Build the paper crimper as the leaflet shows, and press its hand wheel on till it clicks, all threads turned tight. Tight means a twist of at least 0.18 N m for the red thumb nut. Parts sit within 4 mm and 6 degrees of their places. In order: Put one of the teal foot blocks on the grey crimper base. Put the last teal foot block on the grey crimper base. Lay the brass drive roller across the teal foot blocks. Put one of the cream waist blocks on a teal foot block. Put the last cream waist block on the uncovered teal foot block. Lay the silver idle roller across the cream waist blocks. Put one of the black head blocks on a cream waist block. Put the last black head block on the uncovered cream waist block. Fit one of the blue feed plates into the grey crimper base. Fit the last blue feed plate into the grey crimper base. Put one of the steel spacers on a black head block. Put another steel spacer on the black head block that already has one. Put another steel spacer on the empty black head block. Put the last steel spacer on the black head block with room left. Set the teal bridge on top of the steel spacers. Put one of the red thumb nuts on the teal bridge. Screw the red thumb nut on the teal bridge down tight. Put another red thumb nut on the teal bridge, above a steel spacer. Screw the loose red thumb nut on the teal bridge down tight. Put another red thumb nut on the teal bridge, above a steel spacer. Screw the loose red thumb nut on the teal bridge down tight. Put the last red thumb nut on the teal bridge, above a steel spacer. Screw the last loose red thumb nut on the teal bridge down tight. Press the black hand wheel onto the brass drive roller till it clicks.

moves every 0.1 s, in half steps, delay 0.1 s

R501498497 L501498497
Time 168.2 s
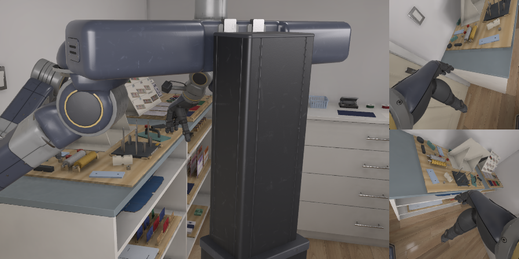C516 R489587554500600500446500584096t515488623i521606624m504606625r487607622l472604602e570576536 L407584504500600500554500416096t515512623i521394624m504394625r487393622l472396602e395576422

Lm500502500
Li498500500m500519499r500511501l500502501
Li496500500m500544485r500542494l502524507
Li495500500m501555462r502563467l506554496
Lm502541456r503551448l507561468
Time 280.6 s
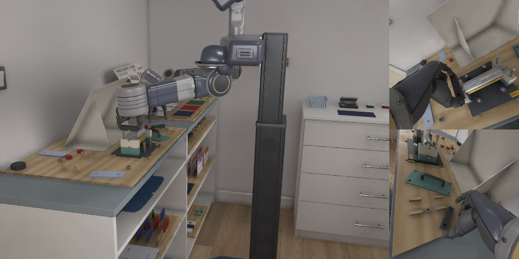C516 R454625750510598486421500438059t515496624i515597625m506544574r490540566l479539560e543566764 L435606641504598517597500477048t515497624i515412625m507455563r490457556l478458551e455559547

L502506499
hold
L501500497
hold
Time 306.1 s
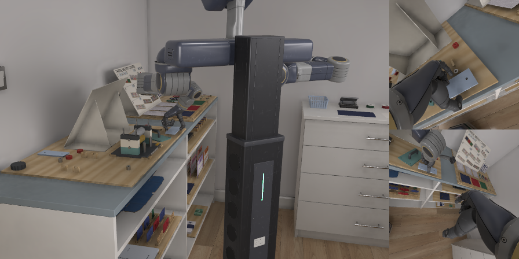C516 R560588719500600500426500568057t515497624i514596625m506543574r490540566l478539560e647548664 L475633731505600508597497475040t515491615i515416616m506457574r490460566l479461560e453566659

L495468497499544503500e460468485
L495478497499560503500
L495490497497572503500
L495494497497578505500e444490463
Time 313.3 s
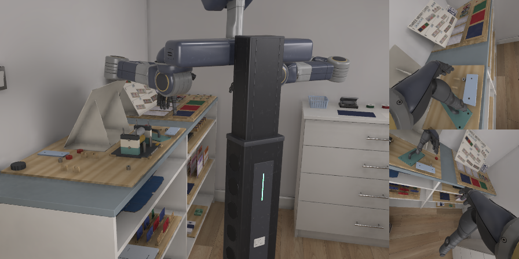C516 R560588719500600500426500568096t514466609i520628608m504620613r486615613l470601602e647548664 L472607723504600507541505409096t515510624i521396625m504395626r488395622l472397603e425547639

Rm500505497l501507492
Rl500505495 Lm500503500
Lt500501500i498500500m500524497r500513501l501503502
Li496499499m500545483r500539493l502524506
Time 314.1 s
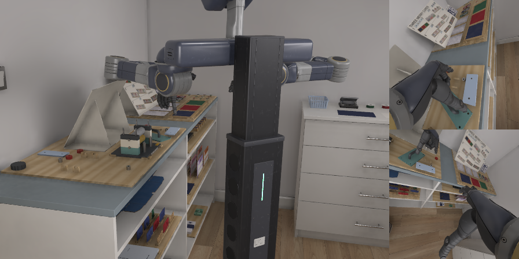C516 R560588719500600500426500568096t515464606i521630607m504630608r487631604l469625583e647548664 L472607723504600507541505409072t515512623i516397625m506453589r489456591l478453596e425547639

Lm500501495r501500494l500499488
Lr500500498l501500497
Lm500500499r500500498l501500498
Lr500500498
Lr500500498l500500498
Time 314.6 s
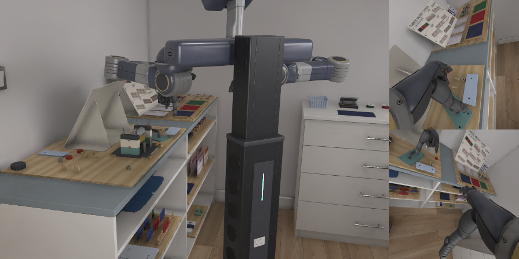C516 R560588719500600500426500568096t515464606i521630607m504630608r487631604l469625583e647548664 L472607723504600507541505409072t515512623i515394624m506457574r490460568l479462562e425547639

Lr500500498
Ll500500499
hold
Ll500499499
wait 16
R487504498500504500500 L494486494500502500500
R468514499500510500500t500504504i500496504m500496504r500496504l501497504 L486468490500504500500
R442526501502520499500t500511509i500489509m500489509r500489509l502491510 L474440483500506500500
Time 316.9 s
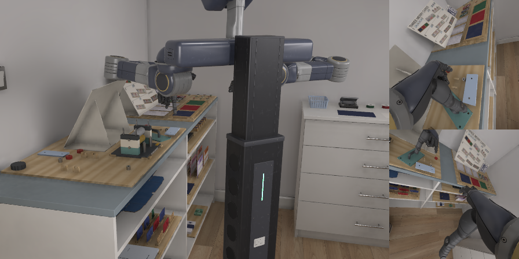C516 R560588719500600500427500568096t515464606i521630607m504630608r487631604l469625583e647548665 L472607723504600507541504409072t515512623i515394624m506456574r490460566l479461560e425547639

R418538505502528499500t500505505i500499501m500500501r500494505l501496505 L465414475500510500500e476454457
R399548506500534500500t500499500i500498502m500498502 L459396469500512500500e476446449
R389552507500536500500t500500501i500496503m500496503r500497502l501498502 L456388467498512501500e480450448
R387552508503538501500t500502501i500495504m500495504 L454384468498512501500
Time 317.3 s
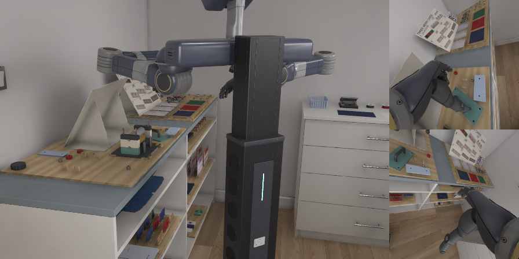C516 R543597721500600499442501581096t515470612i521625611m504626612r487623611l471620590e636543685 L465589718504600507534505406072t515512623i515394624m506456574r490460566l479461560e419538630

R387554508503540501500t500504502i500495503m500495503 L454384468498514501500e483488459
R387554508503540501500t500504502 L456384466498514501500e486512475
R387554506502538499500i500499501m500499501 L451392465498512501500e490510482
R389554505502538499500i500502499m500501500 L441412460498512501500e488518481
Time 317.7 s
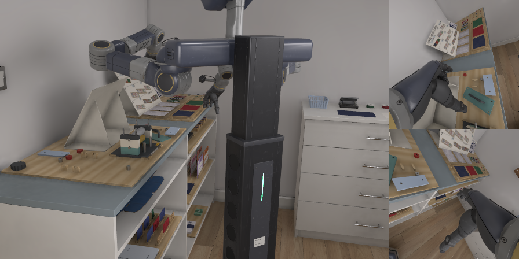C516 R518609723499600500468500595096t515473614i521619615m504620617r487620613l472617593e605549710 L455563712504600505525504403072t515512623i515394624m506456574r490460566l479461560e416534620

R391552507502538499500t500502501i500498501m500498501 L433438452498514501500t500490502i500504501e485520471
R391548507502538499500t499500500i500499500m500499500 L417474442498514501500t500484501i500511502e477528446
R395542507502536499500t500499500i500499501 L404500433499512503500t500483497i500512501e475538434
R409532505503530501500t500499500m500501500 L398514429499512503500t500487492i500513495e478544429
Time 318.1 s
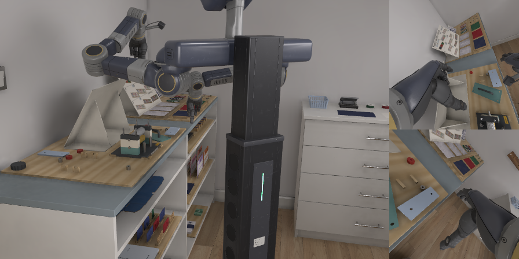C516 R497619725500600500493500600096t515475616i521619616m504619617r487620613l472617593e570558715 L442550703504600504516503401066t515508624i515397625m506456574r490460566l479461560e412538612

R426522504501524502500 L398520429498514501500i500511491e484544429
R453514502501516502500 L401522430498514501500e491540436
R477506501501510502500 L401522430499512503500t500497495i500504493e496536439
R492502502 L403520430499512503500t500494497i500503501m500500499r500500499e499528448
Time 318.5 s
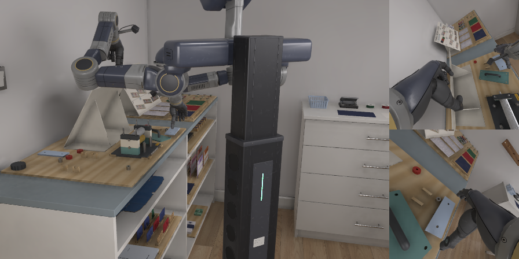C516 R477626727501600501515499599096t515475616i521619616m504620617r487620613l472617593e550562710 L416554686503600503505503400040t515491617i515416618m506456574r490460566l479461560e408548596

L401520430499514503500t500498497i500501497m500500499e502526458
L399520431499514503500m500500501e501514470
L398520429497512503500m500500501e502508479
L398520429499512503500e501498483
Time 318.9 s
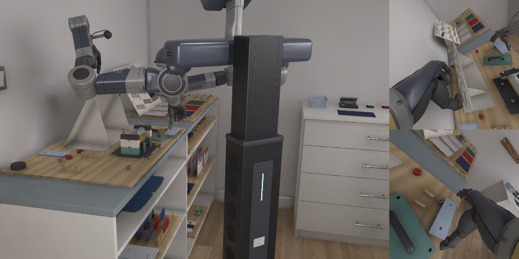C516 R475627727500600501517499599096t515475616i521619616m504620617r487620613l472617593e548562709 L394559671502600502495502400035t516487613i515418614m506456574r490460566l479461559e408553585

R504498499 L401520430499514503500
L401520430499514503500
L404520433499512503500
L417530442499510503500
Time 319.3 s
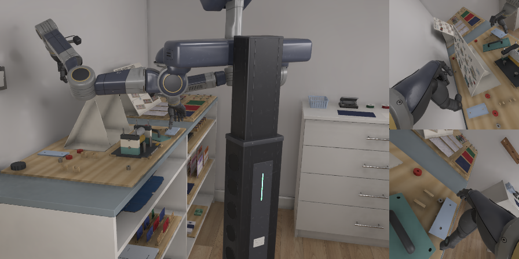C516 R475627727500600501517499599096t515475616i521618616m504620617r487620613l472617593e548562710 L370563655502600501485501401036t516488613i515418613m506456575r490460566l479461559e408552583

L435542453499510504500
L461560470
L483576486499502503500e501532496
L496584495e503544489
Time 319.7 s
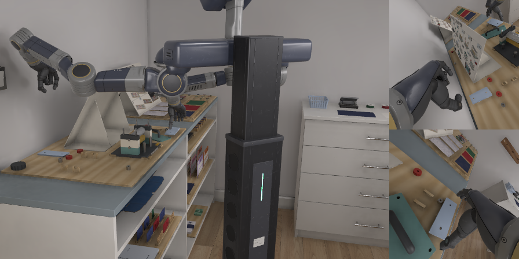C516 R475627727500600501517499599096t515475616i521618616m504620617r487620613l472617593e548562710 L355573645501600501479501402036t516488613i515418613m506456575r490460566l479461559e408551586

L501586497e503550491
L504588499e506552492
L504588501e507548496
L504588501
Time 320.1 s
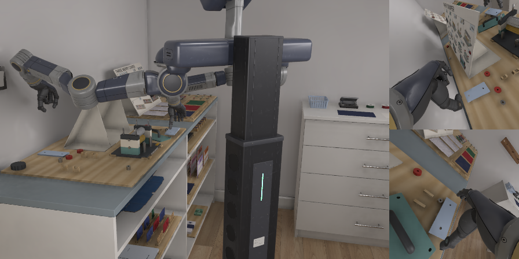C516 R476627727500600501517499599096t515475616i521618616m504620617r487620613l472617593e548562710 L354593645500600500479500402036t516488613i515418613m506456575r490460566l479461559e409562583

L504588499
L504588499
L504586499
L504578499
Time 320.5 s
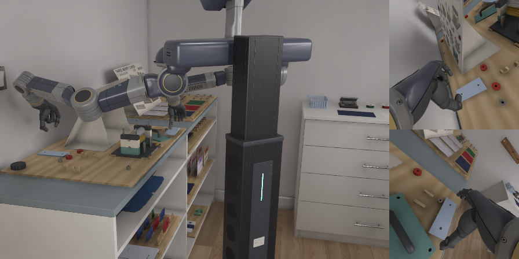C516 R476627727500600501517499599096t515475616i521618616m504620617r487620613l472617593e548562709 L354611645500600500479500402036t516488613i515418613m506456575r490460566l479461559e411572583

L504566501
L504542501
L502524499
hold
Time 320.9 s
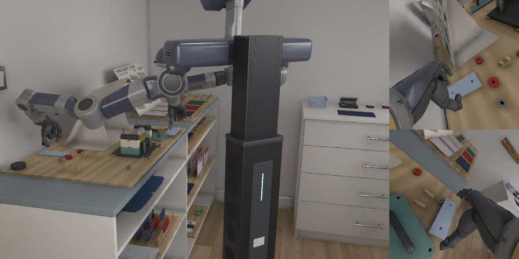C516 R475627727500600501517499599096t515475616i521618616m504620617r487620613l472617593e548562709 L355628645500600500479500402036t516488613i515418613m506456575r490460566l479461559e413579585

L504500499
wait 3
L504498499
hold
L506496500
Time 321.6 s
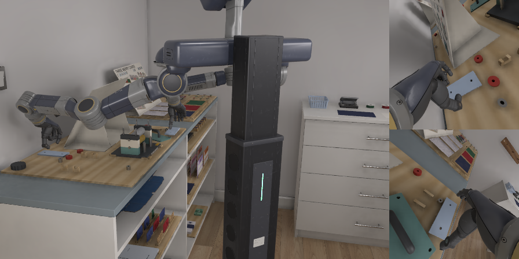C516 R476627727500600501517499599096t515475616i521618616m504620617r487620613l472617593e548562709 L355629645500600500479500402036t516488613i515418613m506456575r490460566l479461559e414579585

hold
hold
hold
R502510499
R504522499
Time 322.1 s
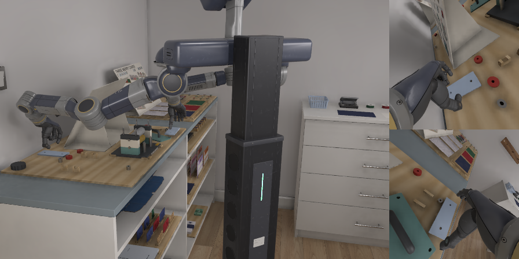C516 R476627727500600501517499599096t515475616i521618616m504620617r487620613l472617593e548562709 L355629645500600500479500402036t516488613i515418613m506456575r490460566l479461559e414579585

R504534499
R504538499
R504528499
R502514499
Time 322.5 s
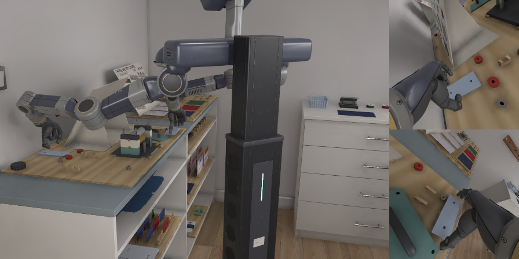C516 R476634727500600501517499599096t515475616i521618616m504620617r487620613l472617593e548566709 L355629645500600500479500402036t516488613i515418613m506456575r490460566l479461559e414579585

R502506499
hold
hold
Rt500502501i500496503m500496503r500497503l500496504
Rt500512507i500488508m500488508r500489507l500488509
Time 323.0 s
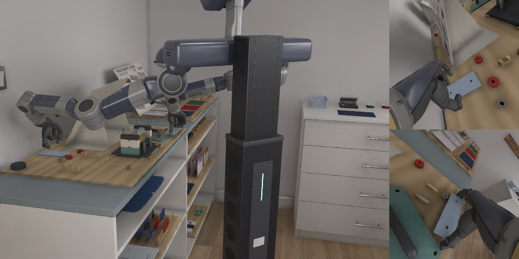C516 R476636727500600501517499599096t515475616i521618616m504620617r487620613l472617593e548568708 L355629645500600500479500402036t516488613i515418613m506456575r490460566l479461559e414579585

Ri500487507m500488507r500489507
Rt500508504i500493503m500493503r500489505l500491506
Rt501504500i500493502m500501498r500496502l500498502 L504498499
Rt501514503i500491502m500501497
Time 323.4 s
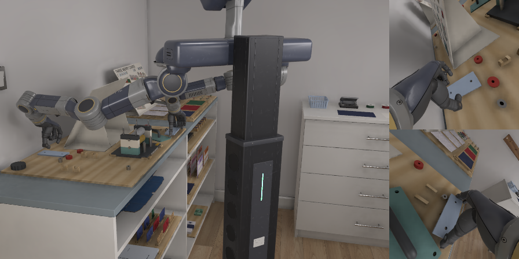C516 R476635727500600502517498599096t515477619i521613621m504611624r487610620l472606601e548567708 L355629645500600500479500402036t516488613i515418613m506456575r490460566l479461559e414579585

Rt501521505i500489503m500499499
Rt500518505i499488504m500496501
Rt498515504i499480507m500488504r500496501l500499501
Rt498515503m500486504
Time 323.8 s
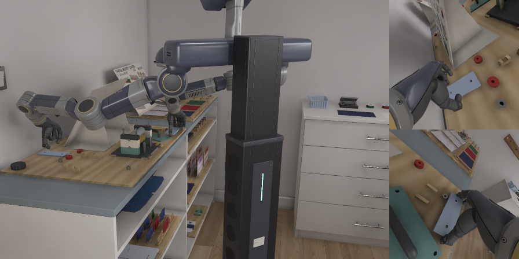C516 R476636727500600501517499599096t516484620i521615620m504614621r487607621l472603603e548567708 L355629645500600500479500402036t516488613i515418613m506456575r490460566l479461559e414579585

Rm500487503
hold
R503498497
R503490497
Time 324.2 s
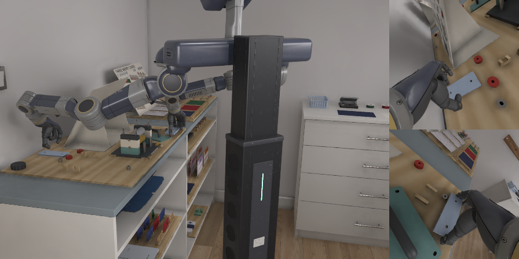C516 R476635727500600502517498599096t516483620i521615620m504613622r487604622l472602603e548567708 L355629645500600500479500402036t516488613i515418613m506456575r490460566l479461559e414579585

R501478496
R498464488
R493454464501502502500t497515503
R489452438503502503500e477478494
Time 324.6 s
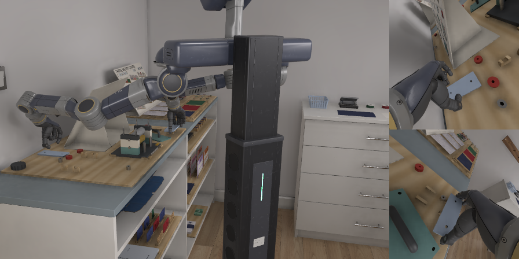C516 R475630725500600501517499598096t516483620i521614621m504613622r487603622l472602603e548566709 L355629645500600500479500402036t516488613i515418613m506456575r490460566l479461559e414579585

R489458411504500505500e474482491
R497466390504502507500e471496486
R511474379504502507500e467504483
R520482376502502508500e461484481
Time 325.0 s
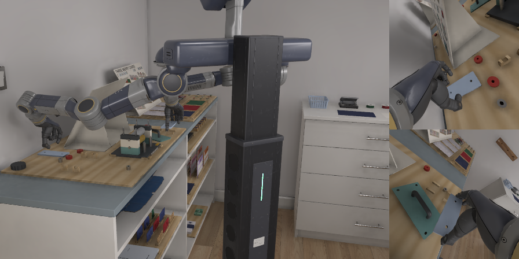C516 R473621704495600505519496598096t515483620i521614621m504613622r487603622l472602603e543563707 L355629645500600500479500402036t516488613i515418613m506456575r490460566l479461559e414579585

R526486375502502508500e449450476
R526486375504502507500e434434464 Le496490499
R513486381504502505500e427436447 Le496490499
R493484389502502506500e422436430
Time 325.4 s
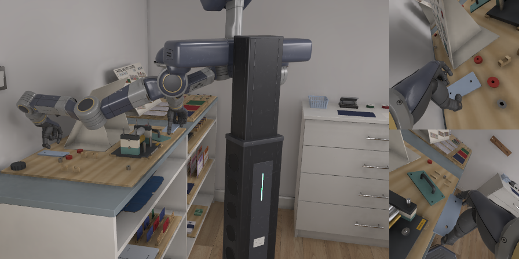C516 R477618677489599508520494598096t515483620i521614621m504613622r487603622l472602603e532554701 L355629645500600500479500402036t516488613i515418613m506456575r490460566l479461559e413579584

R462482405502502506500e426456423
R435482424502502508500e433480418
R423494446502502506500t499514503m501487503
R425510467501500504500
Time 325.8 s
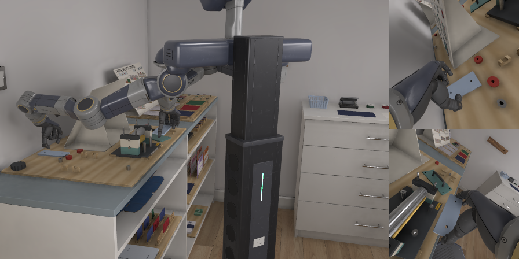C516 R466615658484598511522493597096t515483620i521614621m504613622r487603622l472602603e516545685 L355629645500600500479500402036t516488613i515418613m506456575r490460566l479461559e413578584

R440524487
R456530501501500502500
R475524506
R489512504
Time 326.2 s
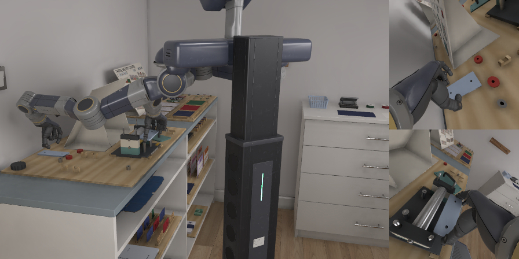C516 R454620656484598512523492597096t515483620i521613621m504613623r487603622l472602603e509549675 L355629645500600500479500402036t516488613i515418613m506456575r490460566l479461559e413578584

R498504501
hold
hold
R502500499
R502502499494500495500
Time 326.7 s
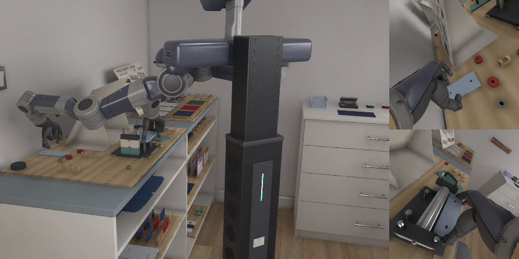C516 R453621656484598511522492597096t515483620i521613621m504613623r487603622l472602603e509551674 L355629645500600500479500402036t516488613i515418613m506456575r490460566l479461559e413578584

R502504499491500490500e497500499
R502504499493500492500
R502504499
R504506499
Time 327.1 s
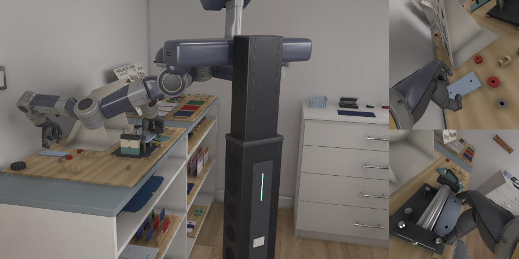C516 R453622656489599507522496597096t515483620i521613621m504613623r487603622l472602603e509551674 L355629645500600500479500402036t516488613i515418613m506456575r490460566l479461559e413578584

R504506499t499513502i499482506m501487502
R504506499
R502506499
R502506499
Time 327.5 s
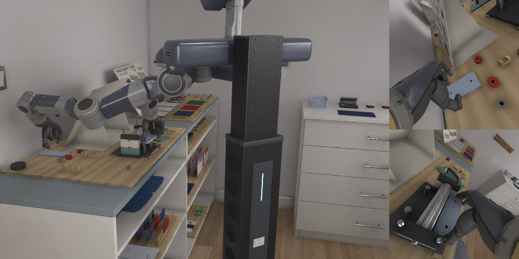C516 R453624656489599507522496597096t515483620i521613621m504613623r487603622l472602603e509552674 L355629645500600500479500402036t516488613i515418613m506456575r490460566l479461559e413578584

R502506499m500485502
hold
R502498499
hold
hold
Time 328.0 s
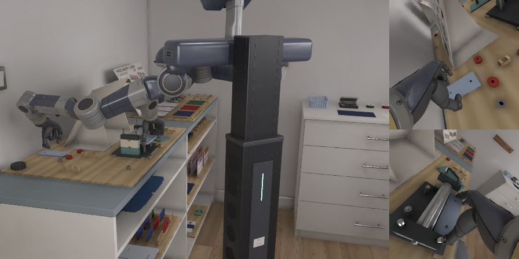C516 R453624656489599507522495597096t515484620i521614621m504613623r487603622l472602603e508552674 L355629645500600500479500402036t516488613i515418613m506456575r490460566l479461559e413578584

hold
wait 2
R506502500498500501500t499510502i499483506m501486503
R509504501t500504501i499492503m500494501
Rt499500500i500501500m500501500
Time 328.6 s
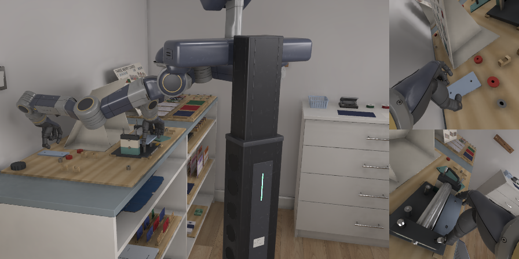C516 R453624656488599507522496598096t515483620i521614621m504613623r487603622l472602603e509552674 L355629645500600500479500402036t516488613i515418613m506456575r490460566l479461559e413578584

Rt499499499i500502499m500502499r500502500l500502499
Rt499498498i500503498m500503498r500504499l500503498
Rt499497498i500503498m500504497r500505498l500505497
Rt501493496i499507494m500506495r500512493l500510493
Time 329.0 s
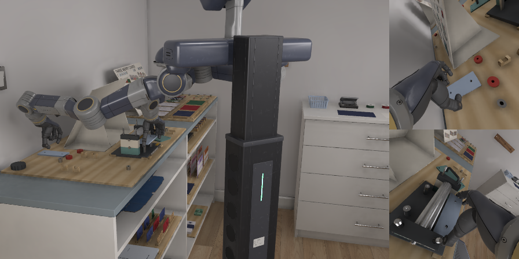C516 R453625656489599507522496598096t516481619i522616619m504615622r487605622l472604603e509553675 L355629645500600500479500402036t516488613i515418613m506456575r490460566l479461559e413578584

Rt501493496i500504496m500504496r500512493
Rt500496498i500501498r500510494l500506495
R504498499t499500500l500504496 L504502499
R508492498i500498501m500499500l500503497 L504512499
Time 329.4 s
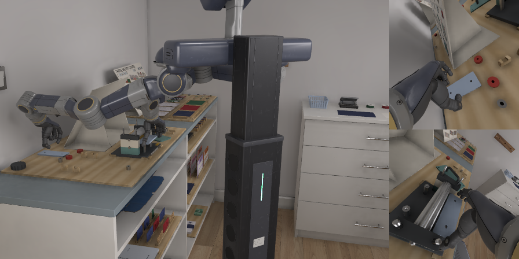C516 R454625657489599506522496598096t516474615i521621615m504620617r487617615l472613596e509553675 L355629645500600500479500402036t516488613i515418613m506456575r490460566l479461559e413578584

R518484498500498500500t500501500 L506524498
R539470505500494500500 L506534498
R559458515499490498500 L504538499
R579452532499484498500e549458569 L504526499499502503500
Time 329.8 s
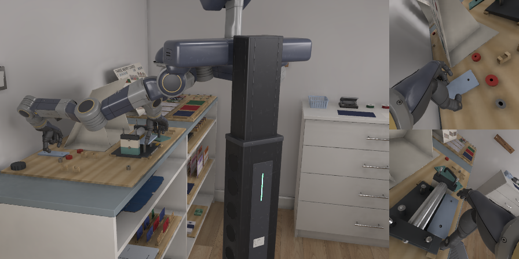C516 R458622657488599506520496598096t515475616i521619616m504619617r487620613l472616593e511551678 L355634645500600500479501402036t516488613i515418613m506456575r490460566l479461559e414580585

R593452549499478496500e570448583 L504512499t501495494i501506494
R600452559499472496500e590448589 L504504499500500500500t501489494i501512494
R601454563498470494500e606450584 Lt501489495i501511496
R602454565498470494500e621448573 Lt499499502i499498501
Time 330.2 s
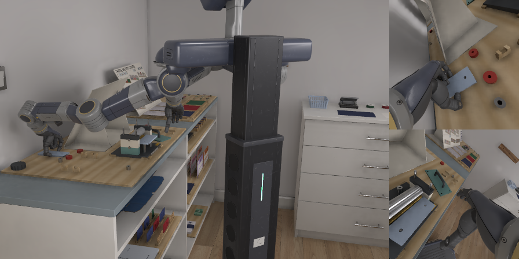C516 R474612665489599504506497600096t515475615i521619616m504619617r487620613l472616593e526540696 L355638645500600500478500402031t516485610i516422610m506456575r490460566l479461559e414581587

R602454565499470496500e641446563 Li500501500m500500498r500499499l500500499
R602454565499470496500e659450547 L504500499m500500497r500500497l500500497
R599456563500470494500 Lt500499499i501503498m500500497r500500497
R596458560500472494500e689498521 Lm500500497r500500497
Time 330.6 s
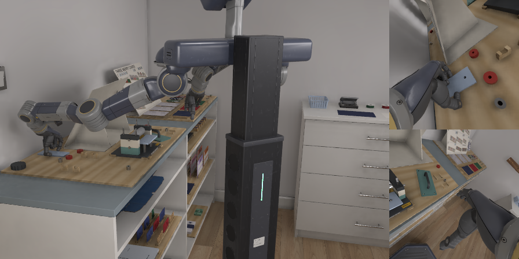C516 R496602679491600500483498599096t515475615i521619616m504619617r487620613l472616593e557529710 L355638645500600500478500402028t515483610i516424609m506456574r490460565l479461559e414581587

R594458559501472496500e699552505 Lt501496497i501503498m500500497r500499498l500500499
R594458561499472498500e703596479 Li500503499
R597458564501472496500e695602448
R600460565501472496500e676580412 Ll501499499
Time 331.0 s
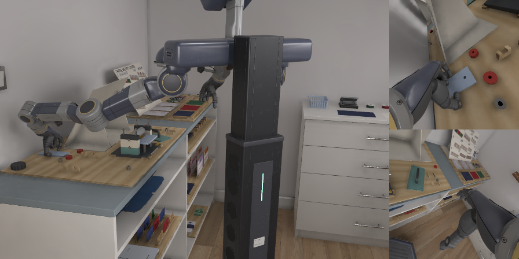C516 R519592694495600499459499591096t515475615i521619616m504619617r487620613l472616593e600537710 L355639645500600500478500402028t516483608i516424607m506456569r490459562l478461556e414581587

R599466563501472496500e654560389 Lt501494498i501506499m500500499r500499499
R599482562501472497500e622560380 Lt501493498i501507499m500500498r500499498l500499498
R598498560501472497500e588566387
R592510555501474496500e559562406 Lt500493498i501509498m500499498r499500498l500500498
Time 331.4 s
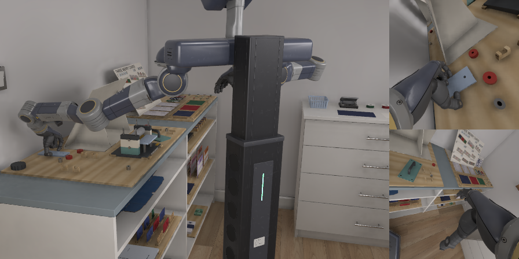C516 R540585708498600498440500580096t515475615i521619616m504619617r487620613l472616593e634553688 L355638645500600500478500402028t517483607i516423608m506456568r490458561l479459555e414581587

R582516548503476495500e534550429
R559514534503482497500e517532453 Lt500491498i502510497m500499498r500499498
R537508518501490497500e509518474 Li502511497m500500498l500499499
R519504507e501506491
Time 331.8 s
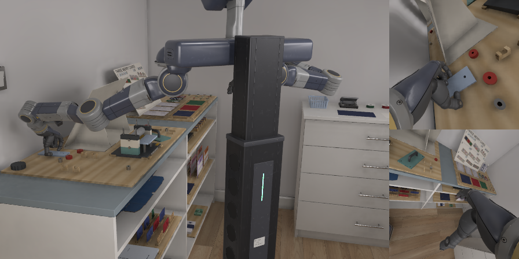C516 R557588718500600499427500569096t515475615i521619616m504619617r487620613l472616593e643564671 L356638645500600500478500402028t517483607i516424608m506455566r490458558l478459553e414581587

R506500500500498500500e501502497 Lt500490497m500500498r500499498l500499498
hold
hold
L501496497
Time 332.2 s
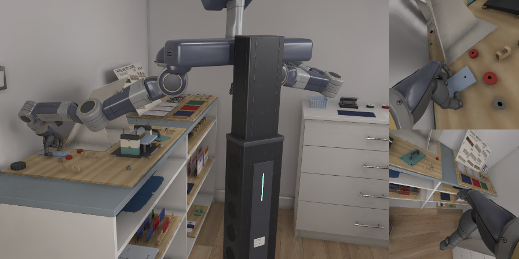C516 R560588719500600499426501567096t515475615i521619616m504619617r487620613l472616593e644565669 L355638645500600500478500402028t517483607i517424608m506455564r490457556l478458551e414581587

L501494497
L502488499
L502480499
L503474495
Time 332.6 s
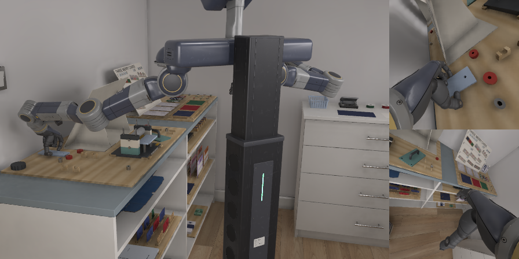C516 R559588719500600499426501567096t515475615i521619616m504619617r487620613l472616593e644565669 L355638645500600500478500402028t517482607i517424608m506455563r490457556l478458551e414581587

L502468487
L503466468
L504464446
L507468422e509496441
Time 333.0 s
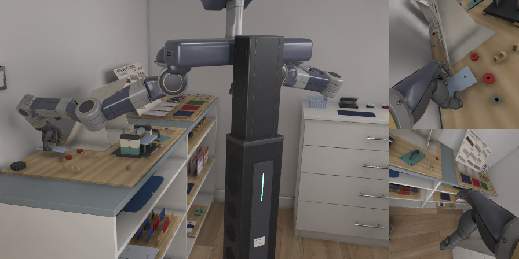C516 R559588719500600499426501567096t515475615i521619616m504619617r487620613l472616593e644565669 L356631641500600500478500402028t517482607i517423608m506455563r490457556l478458551e414580583

L509470407
L513470406
R502500499 L521470418500498500500
L543468443500492500500
